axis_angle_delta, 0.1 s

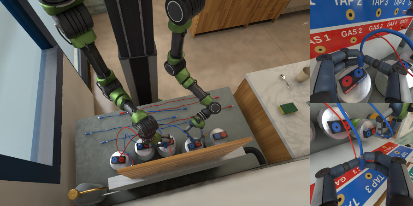R 502 84 334, 14 60 -78, -10 80 60, 6, tips 0 -11 127, 12 12 130, -12 13 131. L 494 243 266, 88 -43 -22, -46 -88 -11, 6, tips 0 11 127, 12 -12 130, -12 -13 131. Base. Camera 717 23 1250, -46 4 -89, 14 99 -3

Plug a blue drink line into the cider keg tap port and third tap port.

right position: 2.7 3.6 -0.6; rotation: 0.17 -0.15 0.98 4.1; gripper: 0.0; thumb: 0.0 1.4 -0.9; index: 0.0 -1.3 -0.7; middle: 0.0 -1.4 -0.8
left position: 1.2 0.4 -1.0; rotation: -0.69 -0.57 0.44 4.5; gripper: 0.0; thumb: 0.0 -1.5 -1.0; index: 0.0 1.3 -0.7; middle: 0.0 1.4 -0.8
